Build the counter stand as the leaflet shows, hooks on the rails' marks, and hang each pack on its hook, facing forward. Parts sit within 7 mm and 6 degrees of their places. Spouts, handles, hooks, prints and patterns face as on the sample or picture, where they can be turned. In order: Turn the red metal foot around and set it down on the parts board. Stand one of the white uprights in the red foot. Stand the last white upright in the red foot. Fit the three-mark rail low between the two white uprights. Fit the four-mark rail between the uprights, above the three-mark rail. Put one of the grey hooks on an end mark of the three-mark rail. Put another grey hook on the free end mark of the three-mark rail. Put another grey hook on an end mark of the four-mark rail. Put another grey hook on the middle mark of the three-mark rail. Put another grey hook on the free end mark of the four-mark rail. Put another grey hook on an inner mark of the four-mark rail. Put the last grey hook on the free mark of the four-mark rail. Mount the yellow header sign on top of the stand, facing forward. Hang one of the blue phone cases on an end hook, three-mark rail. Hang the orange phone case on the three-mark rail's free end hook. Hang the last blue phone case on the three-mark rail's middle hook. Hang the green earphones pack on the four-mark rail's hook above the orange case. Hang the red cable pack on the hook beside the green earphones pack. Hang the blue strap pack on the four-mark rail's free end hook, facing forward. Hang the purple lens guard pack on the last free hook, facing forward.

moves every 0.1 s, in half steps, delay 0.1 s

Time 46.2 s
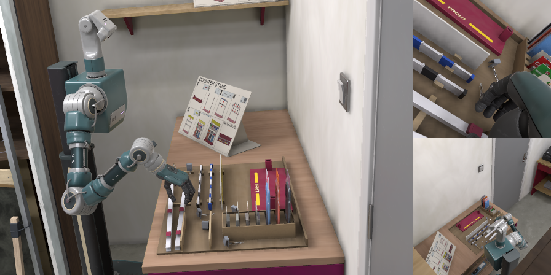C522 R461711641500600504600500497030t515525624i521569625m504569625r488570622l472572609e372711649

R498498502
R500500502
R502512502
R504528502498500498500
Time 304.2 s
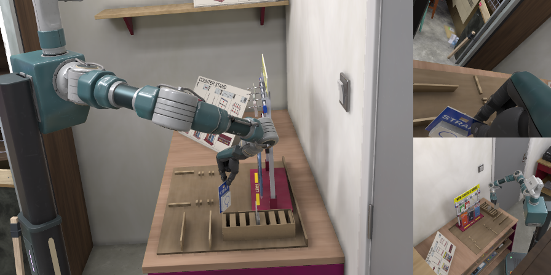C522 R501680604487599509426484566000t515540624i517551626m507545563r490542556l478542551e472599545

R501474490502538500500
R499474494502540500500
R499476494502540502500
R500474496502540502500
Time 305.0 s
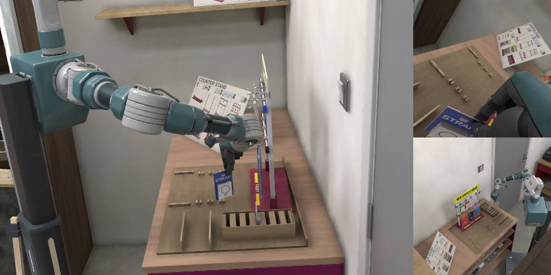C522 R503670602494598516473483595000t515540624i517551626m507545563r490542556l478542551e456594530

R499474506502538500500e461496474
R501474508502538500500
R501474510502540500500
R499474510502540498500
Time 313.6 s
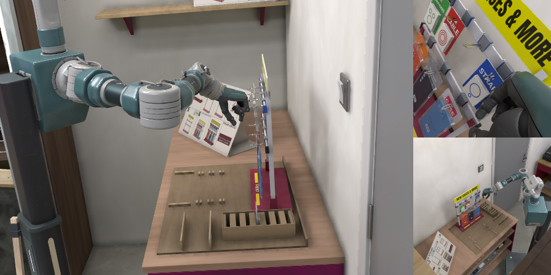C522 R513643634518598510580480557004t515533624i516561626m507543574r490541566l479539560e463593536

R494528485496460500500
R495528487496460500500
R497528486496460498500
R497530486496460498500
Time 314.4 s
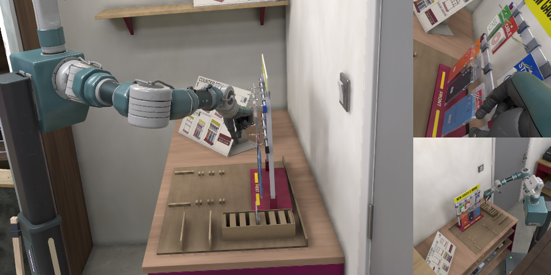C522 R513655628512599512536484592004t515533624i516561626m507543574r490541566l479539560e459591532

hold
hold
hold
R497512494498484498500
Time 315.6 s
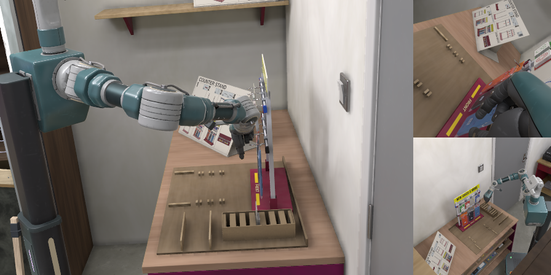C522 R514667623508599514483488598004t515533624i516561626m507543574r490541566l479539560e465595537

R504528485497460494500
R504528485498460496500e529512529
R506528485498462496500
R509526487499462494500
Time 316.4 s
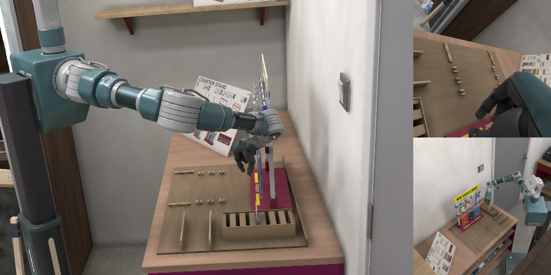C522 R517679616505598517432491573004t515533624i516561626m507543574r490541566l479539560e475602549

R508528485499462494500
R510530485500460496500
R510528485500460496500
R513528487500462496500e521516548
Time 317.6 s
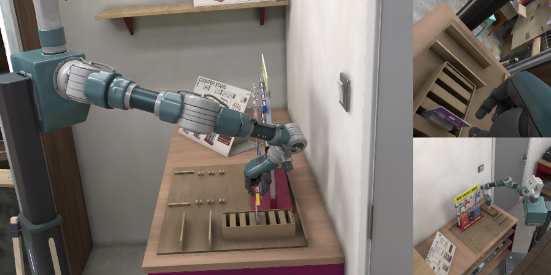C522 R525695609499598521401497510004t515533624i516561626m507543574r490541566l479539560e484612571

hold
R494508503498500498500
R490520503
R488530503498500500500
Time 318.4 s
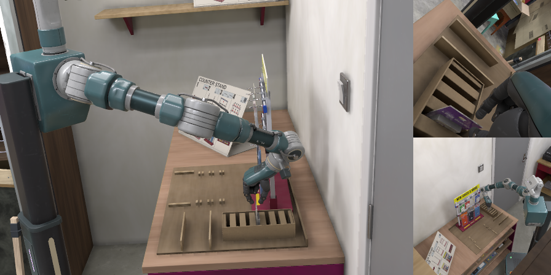C522 R524702609499598519400498509004t515533624i516561626m507543574r490541566l479539560e484616574

hold
hold
Rt500503500i500496500
Rt500506500i500494500
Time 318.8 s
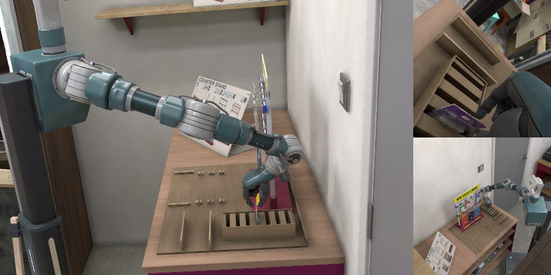C522 R523704609499598519400498510004t515533624i516561626m507543574r490541566l479539560e484617575

Ri501493500
Rt500505500i501493499
Rt500505500
hold
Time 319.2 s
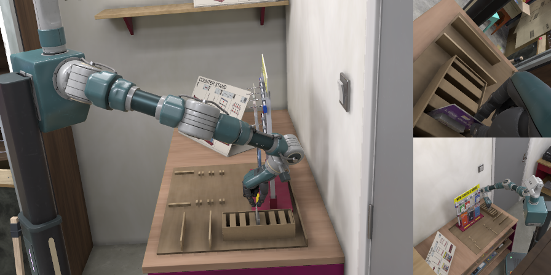C522 R523704609500598519400498510000t515539625i516553626m507543574r490541566l479539560e484617575

Rt500504498i501494498r500500499l500500499
Rt501508496i502490496m500500497r500500497l500500497
Rt501510495i502487495l501500497
R496494500m500500497r500500497
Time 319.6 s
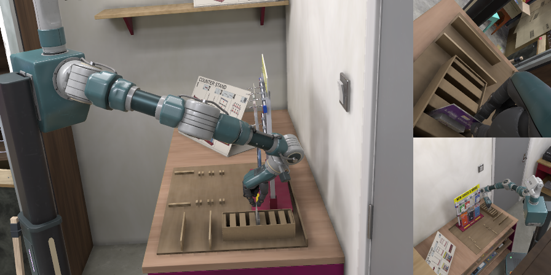C522 R523704609500598519400498510000t515540624i517552625m507543573r490541564l478539558e484617575

R498478500500502504500i502489496m500500497r500500497l501501498
R498458500501502508500m500500497l501501498
R498436500501504512500m500500497r500500497l500500498e506478501
R496420496501506514500m500500497l500500498e505470493
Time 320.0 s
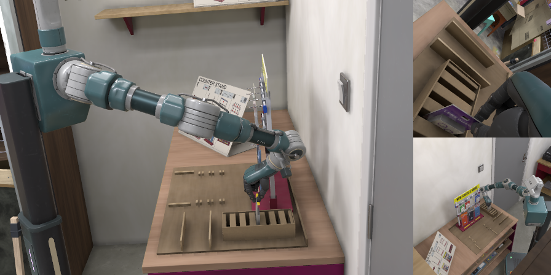C522 R523699609496598519401494511000t515540624i517551625m507543569r490541561l479540555e484616574

R488406485501504510500m500500497r500501497l500500498e499460468
R479398476501502506500e486454445
R472394487m500500497r500501498l500501498e484456443
R471396507500502500500e485460455
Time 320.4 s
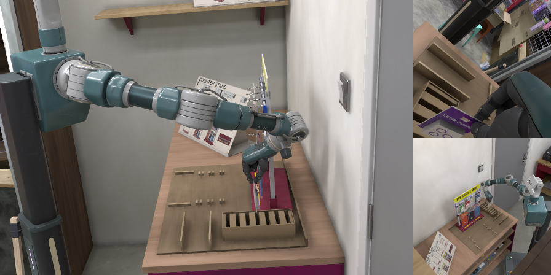C522 R521679606491597520402488514000t515540624i517551625m507543566r490541558l479540553e484607566

R476414525500512500500t502510497m500501498r500501498
R483436530500524502500
R489462525500532502500
R492478517502536502500
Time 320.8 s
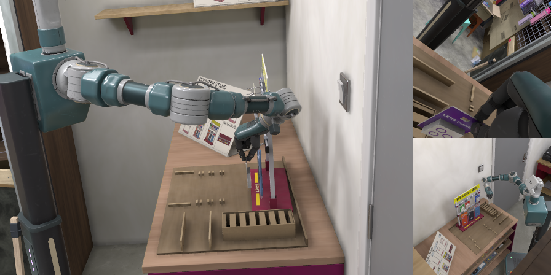C522 R517664611493598521404487525000t515540624i517551625m507544563r490542556l478541552e480600558

R493484511502538502500
R491484511502538502500
R491484513502538500500
R491486513502538500500
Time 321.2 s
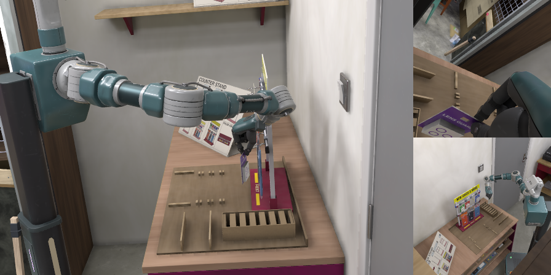C522 R516660614498597523414486549000t515540624i517552625m507544563r490542556l478541552e476599551

R494486515502538502500
R494484515502538502500
R494484515500540500500
R492484515502540500500
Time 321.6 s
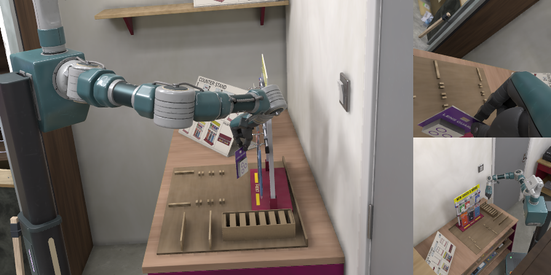C522 R516658617504597524431485571000t515540624i517552625m507544563r490542556l478541552e471597544

R492486517502538500500
R492486517502538500500
R492486517502538500500
R492486517502538500500
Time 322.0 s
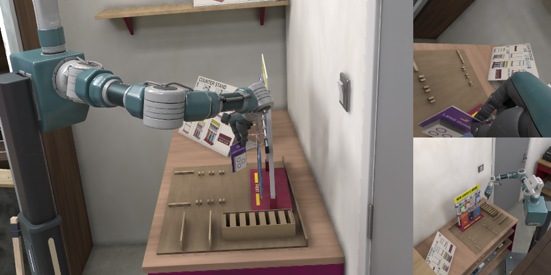C522 R515655620510597522454485587000t515540624i517552625m507544563r490542556l478541552e466595538

R494486519502538500500
R494486519502538500500
R492484519502538500500
R492484519502536500500
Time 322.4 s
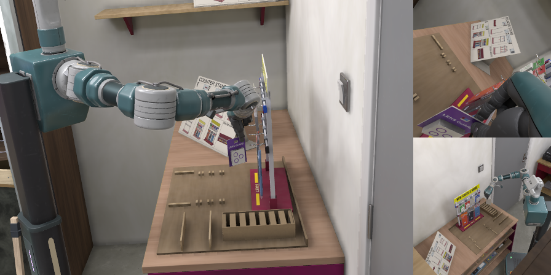C522 R515652624516597520479484596000t515540624i517552625m507544563r490542556l478541552e461593534

R493490513502524500500
hold
hold
hold
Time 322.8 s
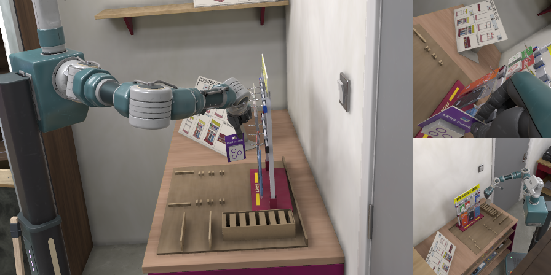C522 R514651626519597518493483598000t515540624i517552625m507544563r490542556l478541552e459592532

R495494509500516498500
R494488517500530498500
R490484523500538500500
R493484525502538500500
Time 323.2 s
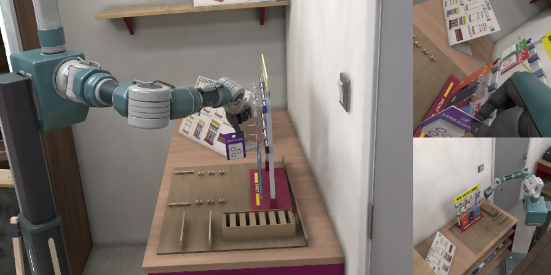C522 R514650628522596515506483598000t515540624i517552625m507544563r490542556l478541552e458591532

R493486525502540500500
R493486525502540498500
R493486525502540498500t503510496r499501499l500501499
R495484525502538498500
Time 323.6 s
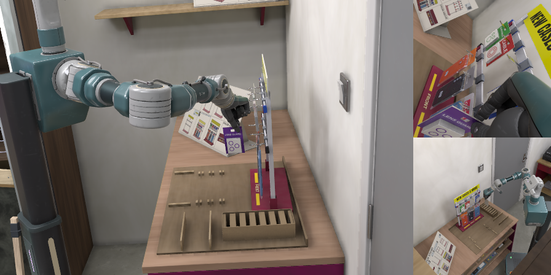C522 R513647632526596510533482593000t515540624i517552625m507544563r490542556l478541551e459591532

R495484527502538500500
R495486527502540498500
R495486527502540498500
R495484527504540498500
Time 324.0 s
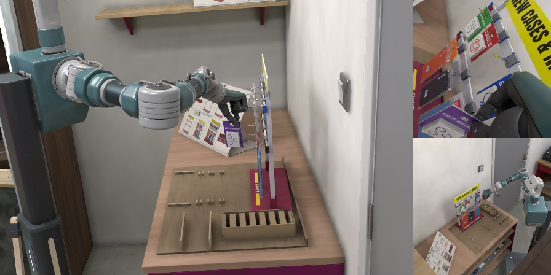C522 R513644637529596503557480580000t516540624i517552625m507544563r490543555l478542551e463593536

R493484529502540498500
R493486529502540498500e548506551
R493486531502538498500e546506557
R495484529502538498500e545508564
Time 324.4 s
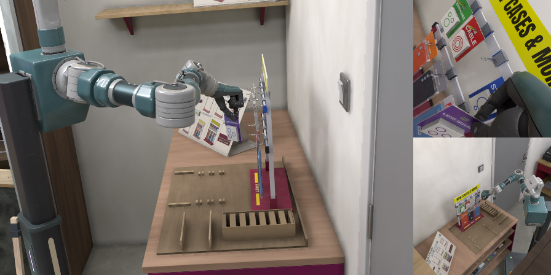C522 R512641643530595497577478560000t516540624i517551625m507544563r490543555l478542551e472597545

R493488529500538500500e545510568
R495486529500540498500e544510574
R495486531500540498500
R493486533500538498500
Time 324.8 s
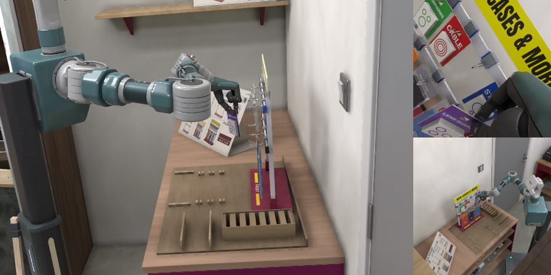C522 R512638649529595489590477537000t516540624i517551625m507544563r490543555l478542551e482598560

R493486533500538498500
R495486531500538498500
R495486531500538498500e523496580
R497486532500538498500e519472582
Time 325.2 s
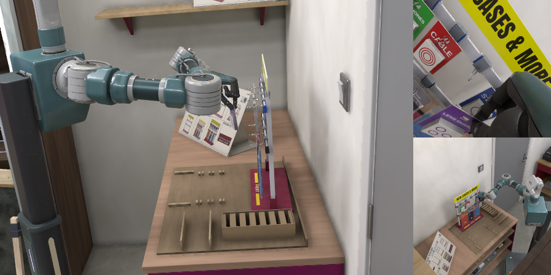C522 R511636655526595482596475511000t516540624i517551625m507544563r490543555l478542551e488600578

R509486531500538498500e516448571
R527486525500534498500
R538490514500522498500
R539496504
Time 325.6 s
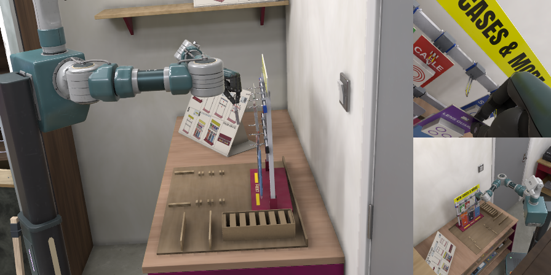C522 R515633661522594476596474486000t516540624i517551625m507544563r490543555l478542551e491593593

R524498497500502500500
hold
hold
hold
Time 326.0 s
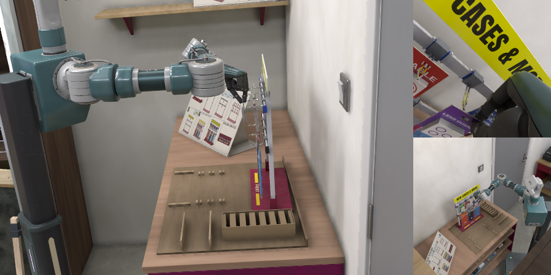C522 R520633660522594475595474484000t516540624i517552625m507544563r490543555l478542551e491593594

R500500502504500496500
R506502503508498495500
R512502501508498495500
R516500500506500495500
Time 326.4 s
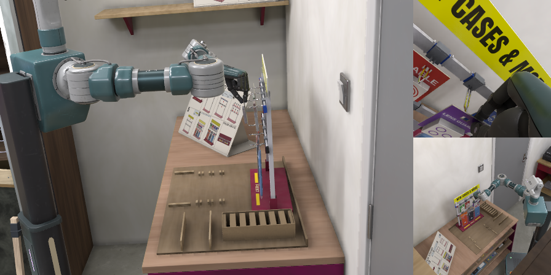C522 R521633661524595478595473484000t516540624i517551625m507544563r490543555l478542551e491594593

R520498500
R524498499
R524498499
R522500498
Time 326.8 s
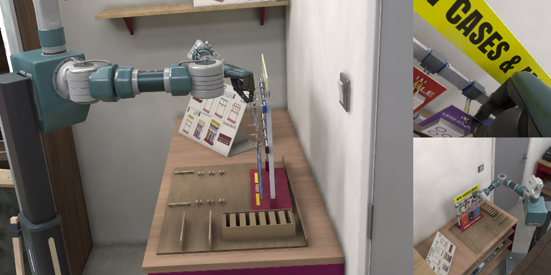C522 R526633661525595480594471483000t516540624i517552625m507544563r490543555l478542551e491594592

R518502498
R514504499
R506502499
hold
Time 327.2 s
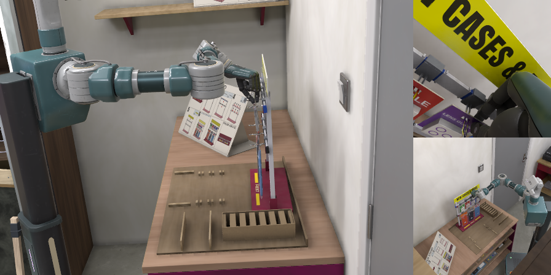C522 R531634661525595480594471483000t516540624i517552625m507544563r490543555l478542551e491594592

hold
hold
Rt501505499i501495498
Rt499500500i500499500
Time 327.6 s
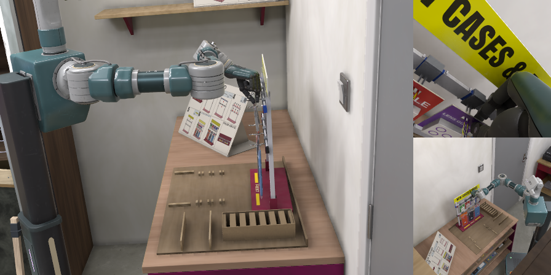C522 R531634661525595480594471483000t516540624i517552625m507544563r490543555l478542551e491594592

Rt500499500i500501500
Rt501499500i500502500
Rt501498500
hold
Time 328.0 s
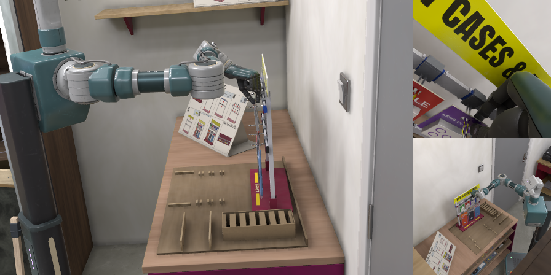C522 R531634661525595480594471483000t516538624i517554626m507544563r490543555l478542551e491594592

hold
Rt500501500i500501500m500500501
R496490500
R494478501
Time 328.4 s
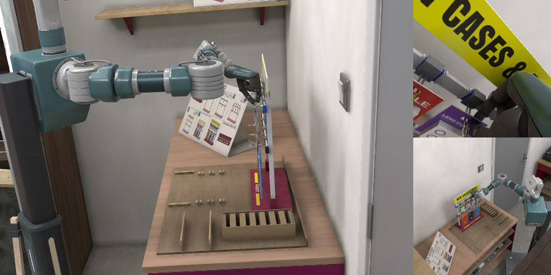C522 R531634661525595480594471483000t516537624i517554625m507544564r490543555l478542551e491594592

R492466501i499502500m500500501r500499501l500499501
R490460501t499500500i499502500m500499503r500498504l500498504
R476464503t499496500i499506500m500499505r500499503l500499503
R450476503t499495500i499505500r500499506l501499505e500484500
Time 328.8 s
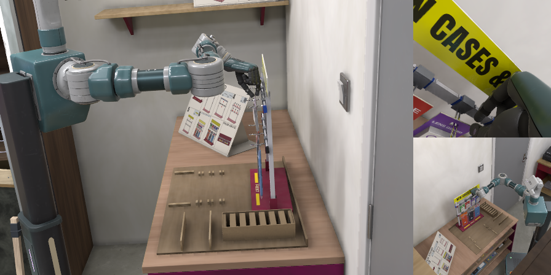C522 R530627661525595480594471483000t516538624i516556625m507544566r490541558l478540553e491592592

R422488504t500494500i499505500e499468506
R402494504t500491500i499508500m500500502e497446512
R406496504m500500502r500500502l500500502e496436515
R428496504m500500502r500500502e494438515
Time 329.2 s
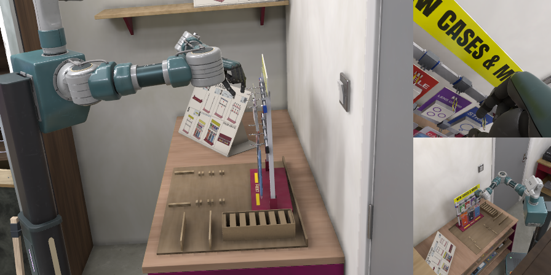C522 R514625661526595480594471484009t515530624i515564625m507543570r490541563l478540557e491586593

R456500501m499500502r500500502l500500502e495460509
R480500500m499500502r500500502e498482500
Rm500500502
Rm500500502l501499501
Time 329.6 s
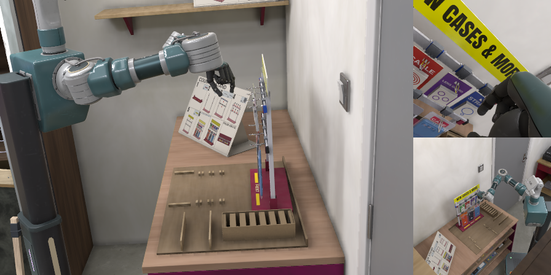C522 R506625661525595480594471483014t515526624i515567625m506543572r490541565l478540559e490577596

hold
B500502498
B501507491
B503515482
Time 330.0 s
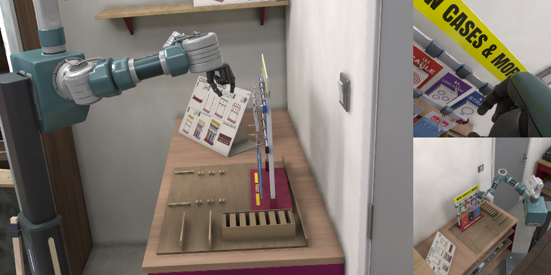C522 R506625661525595480594472483014t515526624i515567625m506543574r490541566l479539560e490577596

B505524471
B507532462
B508539453
B510545446
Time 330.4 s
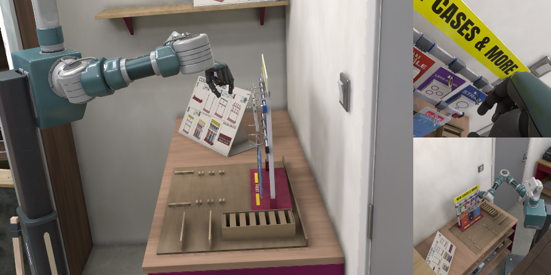C522 R504625658523595478592471475014t515526624i515567625m506543574r490541566l479539560e484577595

B512551438
B513556432
B514560426
B516564422
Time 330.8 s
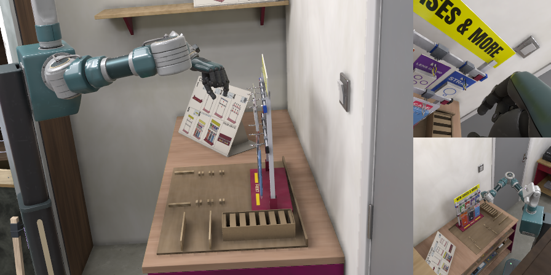C522 R500625653519595474586472458014t515526624i515567625m506543574r490541566l479539560e469577595

B517567418
B518568416
B518569416
B518569416
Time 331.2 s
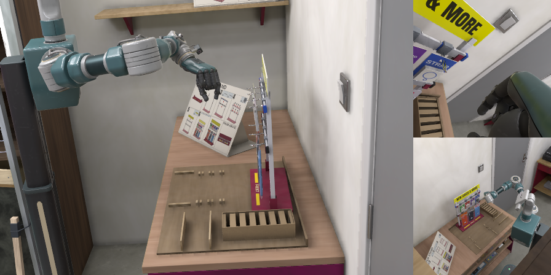C522 R493625648512595470574471439014t515526624i515567625m506543574r490541566l479539560e449577599

B517567417
B516565419
B515562423
B514559428
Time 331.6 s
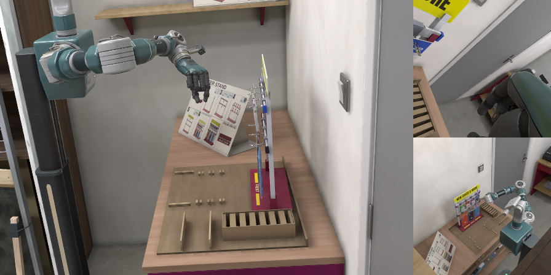C522 R485625645505595468557472423014t515526624i515567625m506543574r490541566l479539560e430577607

B513554434
B511549441
B510542448
B508536456
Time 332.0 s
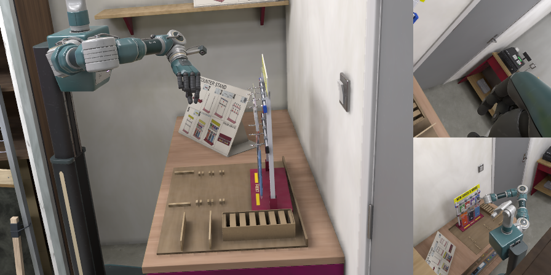C522 R478625644499595468542471414014t515526624i515567625m506543574r490541566l479539560e416577617

B506528465
B503521475
B502512485
hold
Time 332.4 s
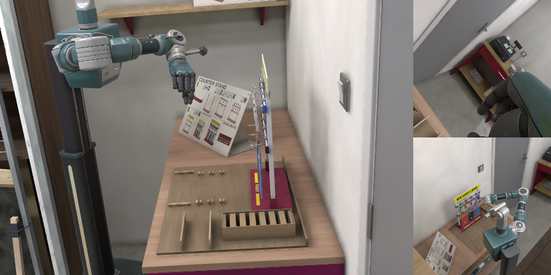C522 R475625644496595468534471410014t515526624i515567625m506543574r490541566l479539560e410577624

hold
R500502504 B500500500
R508510515502502496500e511498505
R517524530505502489500e517486512
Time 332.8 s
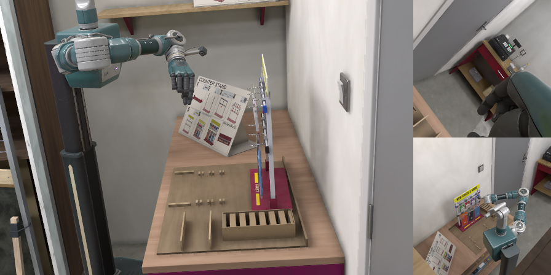C522 R474626643496595469533472410014t515526624i515567625m506543574r490541566l479539560e409577624

R529542545508504483500e530482521
R538558554512508477500e544480532
R543568560515508472500e552486539
R545572564515508472500e556510538
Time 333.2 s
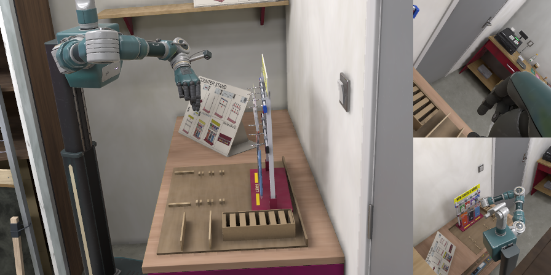C522 R482636653508597475525474407014t515526624i515567625m506543574r490541566l479539560e416574629

R545572566515508472500e554538531
R547572567515510470500e551556529
R550566569517510468500
R550562573517510466500
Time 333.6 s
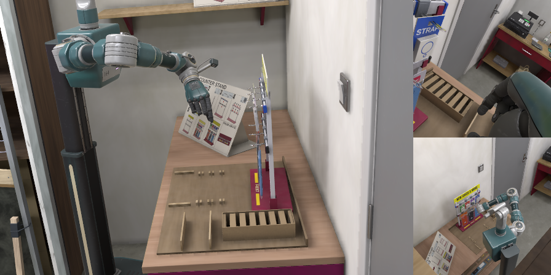C522 R492651666526595484515480403014t515526624i515567625m506543574r490541566l479539560e428579637

R550554575515510466500
R552548575515510466500
R552542575512508465500
R552538575512508465500
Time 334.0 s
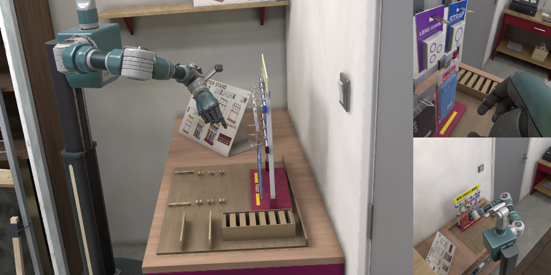C522 R504662681547588492504489401014t515526624i515567625m506543574r490541566l479539560e438593646

R552534575512510465500e526580552
R548530569513510468500e511604547
R536526553509508475500e498600536
R524516534506506481500e495574529
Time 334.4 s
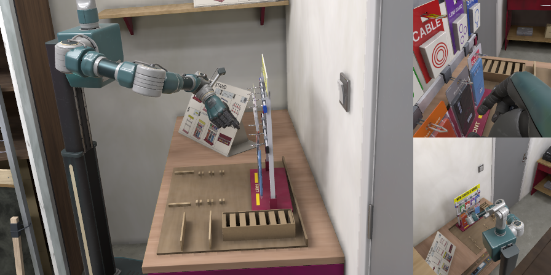C522 R515668696566575495495498400014t515526624i515567625m506543574r490541566l479539560e443609658

R512508517e496538517
hold
hold
hold
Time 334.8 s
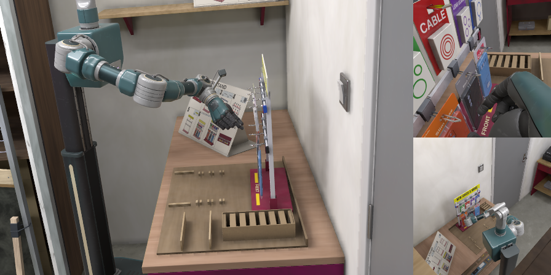C522 R518670699570571495494500400014t515526624i515567625m506543574r490541566l479539560e443619662

hold
hold
R514498502e499514506
R530498503e499522514
R541498504e502524522
